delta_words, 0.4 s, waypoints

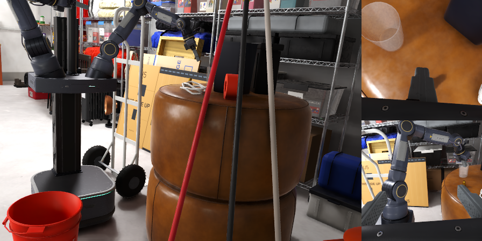R -504 -142 1576, 57 13 81, 82 3 -58, 110. L 109 72 1900, 46 88 -7, -9 -3 -100, 0. Camera 1163, 2 23 97, 100 -8 0

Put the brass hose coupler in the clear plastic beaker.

R right 0 tipaway 0 L left 20 down 19 near 5 ccw 1 tipright 5 open 36
